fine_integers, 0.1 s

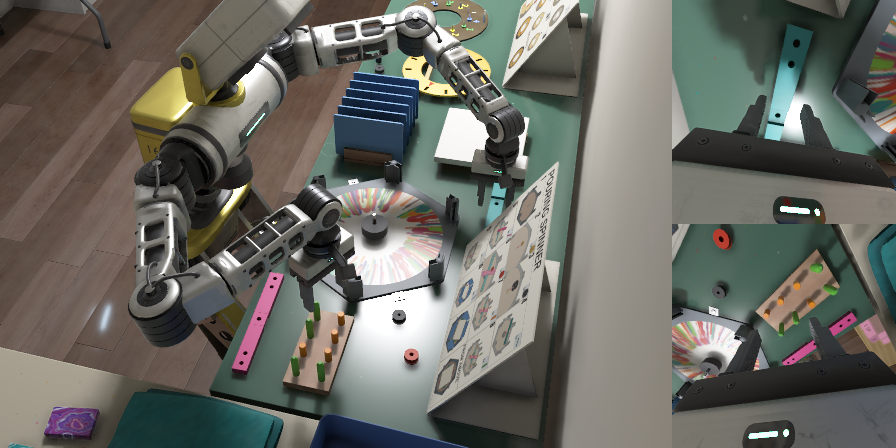R 354 -226 154, -1 0 -100, -38 -93 0, 68. L 546 226 43, -1 0 -100, -99 -14 1, 48. Base. Camera 789 -1035 1227, -32 64 -70, 91 40 -5
35360,-22577,15369,-30821,6001,100,6792,54584,22645,4283,23702,-20568,-65,4791,0,0,0

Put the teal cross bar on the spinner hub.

35354,-22563,15376,-30821,6002,99,6792,54624,22584,4170,23677,-20624,80,4791,-1,10,4
